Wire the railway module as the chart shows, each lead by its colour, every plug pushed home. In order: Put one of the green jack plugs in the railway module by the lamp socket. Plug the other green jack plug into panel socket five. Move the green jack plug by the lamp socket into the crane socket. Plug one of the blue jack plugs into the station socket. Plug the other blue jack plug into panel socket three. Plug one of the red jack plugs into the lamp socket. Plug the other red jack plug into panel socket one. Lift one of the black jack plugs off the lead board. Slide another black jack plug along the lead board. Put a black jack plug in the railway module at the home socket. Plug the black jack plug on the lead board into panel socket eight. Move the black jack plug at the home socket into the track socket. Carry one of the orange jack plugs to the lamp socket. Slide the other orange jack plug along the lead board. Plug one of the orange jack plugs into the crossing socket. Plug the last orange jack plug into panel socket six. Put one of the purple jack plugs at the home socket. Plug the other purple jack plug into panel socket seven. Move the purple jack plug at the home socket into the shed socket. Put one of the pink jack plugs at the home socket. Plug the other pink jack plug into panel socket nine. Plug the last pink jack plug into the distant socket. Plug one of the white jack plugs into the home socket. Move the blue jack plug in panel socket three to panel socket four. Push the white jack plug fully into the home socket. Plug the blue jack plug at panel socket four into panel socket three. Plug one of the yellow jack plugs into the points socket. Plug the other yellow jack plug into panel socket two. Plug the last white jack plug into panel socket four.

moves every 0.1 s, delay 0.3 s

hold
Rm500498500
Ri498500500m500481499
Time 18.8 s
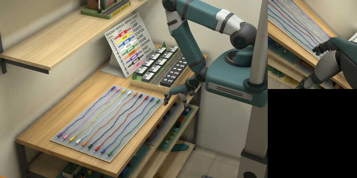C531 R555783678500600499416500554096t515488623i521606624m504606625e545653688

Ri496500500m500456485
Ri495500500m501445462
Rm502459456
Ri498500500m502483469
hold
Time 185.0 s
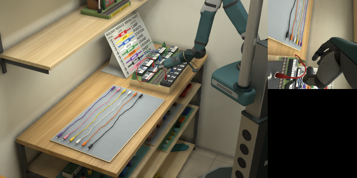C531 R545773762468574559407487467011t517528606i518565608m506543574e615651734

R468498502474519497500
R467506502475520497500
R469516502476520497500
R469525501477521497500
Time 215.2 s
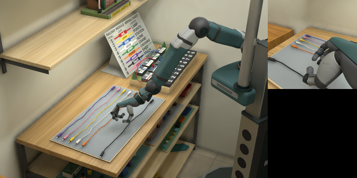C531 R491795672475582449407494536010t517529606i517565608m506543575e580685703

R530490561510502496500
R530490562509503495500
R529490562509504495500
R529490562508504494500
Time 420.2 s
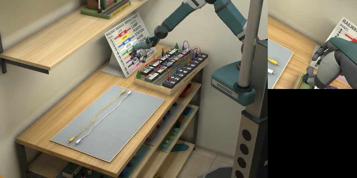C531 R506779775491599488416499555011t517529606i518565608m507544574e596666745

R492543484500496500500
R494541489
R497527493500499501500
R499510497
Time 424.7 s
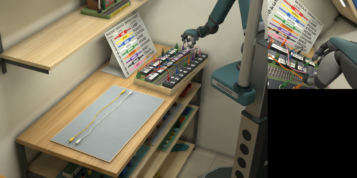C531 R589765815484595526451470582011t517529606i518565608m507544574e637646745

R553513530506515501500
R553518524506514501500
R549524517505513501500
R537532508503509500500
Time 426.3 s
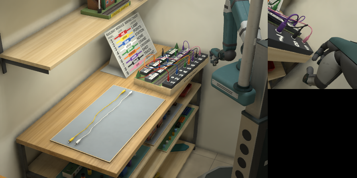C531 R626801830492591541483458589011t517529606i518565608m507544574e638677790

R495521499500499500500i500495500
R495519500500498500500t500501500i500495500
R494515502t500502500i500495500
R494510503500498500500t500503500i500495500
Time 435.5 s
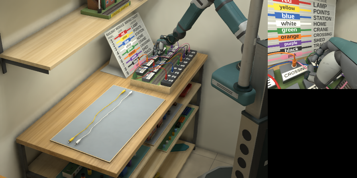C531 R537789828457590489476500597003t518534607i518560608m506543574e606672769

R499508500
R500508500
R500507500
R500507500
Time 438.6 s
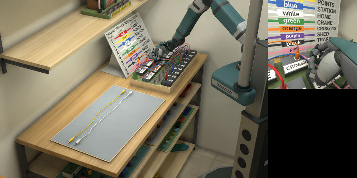C531 R536795828457590489475500597000t517541607i522550608m506544569e603676771

R500487500m500500497
R500490500m500500497
hold
Rt501506497i498497497
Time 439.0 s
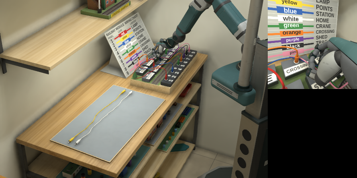C531 R537791827457590489476500597000t517541607i522550608m507544566e605673769

Rt500502499i498500499m500500501
Rm500500503
Rt500502498m500500504
Rt500501499i500499499
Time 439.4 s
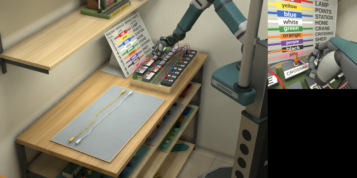C531 R537789827457590489476500597000t517541607i521551608m507544563e606672769

Rt500497499i499503499m500499505
Rt500492500i499508500m500500506
Rt500492500i499508500m500500506
hold
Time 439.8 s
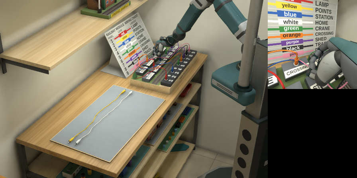C531 R537789827457590489475500597000t517541606i520553608m507544567e606672769

Rt500498500
R500502501
R500504501i499500500
R501506501
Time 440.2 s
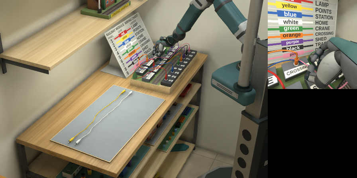C531 R537789827457590489475500597005t517533606i519561608m507544574e606672769

R501507501t501501500i500499500
R501508501i500499500
R500508501
R500507501
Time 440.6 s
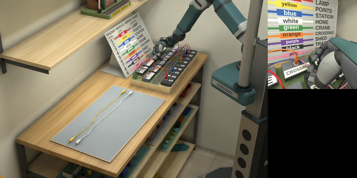C531 R537791828458590489476500597004t517533606i518561608m507544574e605673770

R500507500
R500506500
hold
Rm499499501
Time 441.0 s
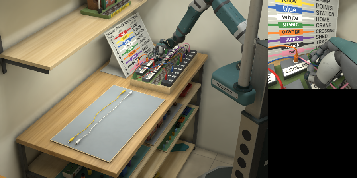C531 R537794828458590489476500597003t518534606i518560608m507544574e604675771

hold
Rt500499500i500501500
R500496499
R500487499
R501480500500500500500
R501478501501499499500
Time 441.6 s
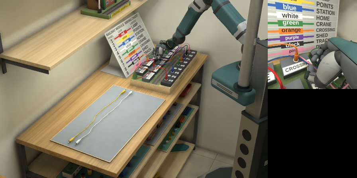C531 R537795828458590489476500597003t518534606i518560608m506543574e604676771

R506479502502496496500
R512482504505493492500
R518486506507490489500
R521490507508487487500
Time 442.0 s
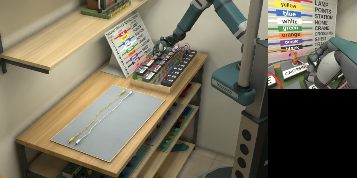C531 R538787828459591490474499597004t518533606i518561608m506543575e607670768

R522493508508486486500
R523494508508486486500
R523494508507485486500
R523494508507485486500
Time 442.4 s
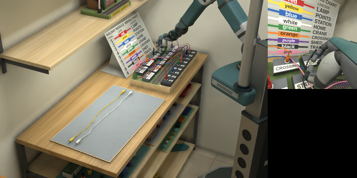C531 R546782831475597494459495591004t518533606i518561608m506543575e612666767

R522498508506486486500
R522503507505487488500
R517510506504491491500
R511516504502495495500
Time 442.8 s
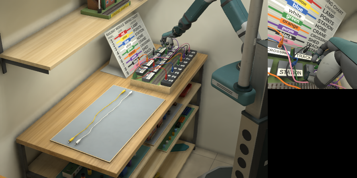C531 R556780834496600501440496580004t518533606i518561608m506543575e616663766

R506520503
R504521502
R503516501
R502508500
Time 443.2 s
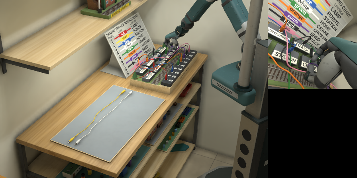C531 R562784836506600506431500572004t518533606i518561608m506543575e616665769

hold
hold
R500501500
R500507500
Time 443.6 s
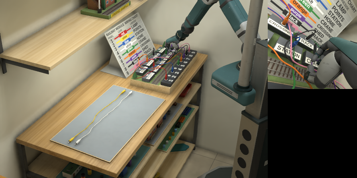C531 R563790836507600506431500573004t518533606i518561608m506543575e615668771

R500513500
R501516501
R501516501
R500513500
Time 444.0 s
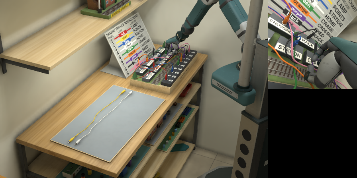C531 R563793836507600506431500573004t518533606i518561608m506543575e614669773

R500511500
R500510500
R500510500
R500506500
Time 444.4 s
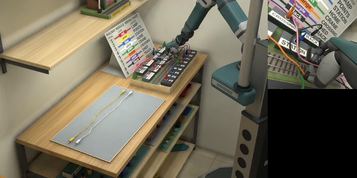C531 R563798837507600506431500573004t518533606i518561608m506543575e612673775

Rt500500501
hold
hold
hold
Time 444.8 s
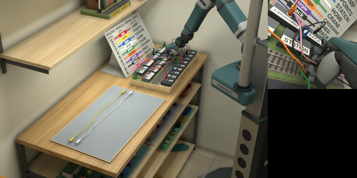C531 R564801837507600506431500573004t517533607i518561608m506543575e611674776

Rt500505500i500495500
hold
Rt500504499i500495500
Ri501495499
Ri501495500
Rt501502500i501495500
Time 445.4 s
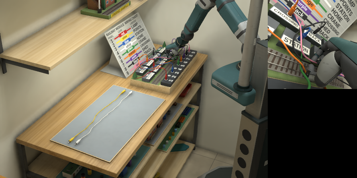C531 R564801837507600506431500573000t517537607i518557608m506543574e611674776

Ri500495499
Rt500504500i500495498
Rt500504500
Rt500505500m500501500
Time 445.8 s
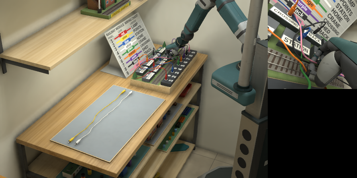C531 R564801837507600506431500573000t518538607i519551608m506543574e611674776

Rt501505500
Rt501506499
Rt501506498
Rt500504498i500498499
Rt501504497i501497498m500500499
R500498500m500500497
R500496500
R500493500m500500497
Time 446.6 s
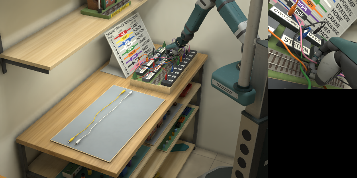C531 R564801837507600506431500573000t517541607i519552609m506543574e611674776

R500489500m500500497
R500486500
R500484500
R500482501
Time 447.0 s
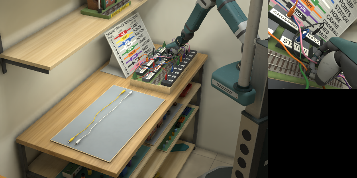C531 R563798837507600506431500573000t517541607i520552608m506544570e612672775

R500482500500500500500m500500499
R500488500
hold
hold
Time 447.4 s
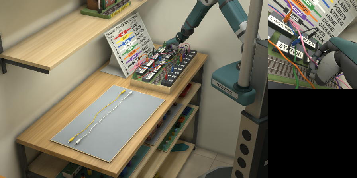C531 R563790837506600506431500573000t517541607i520552608m506544568e615668772

hold
R501499500
hold
R500500500
hold
